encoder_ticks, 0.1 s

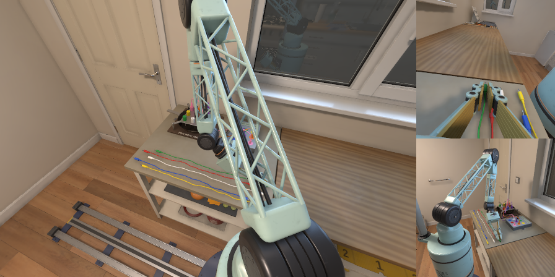R joints 15 55 138 -60 47 14, 281 -290 828, -67 -48 -57, -58 81 0, 10. Torso joints 128. Base. Camera 48 166 1560, 60 -38 -71, -54 -84 0
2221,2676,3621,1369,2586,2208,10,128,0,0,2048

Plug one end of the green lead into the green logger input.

2238,2630,3641,1362,2563,2184,0,128,0,0,2048
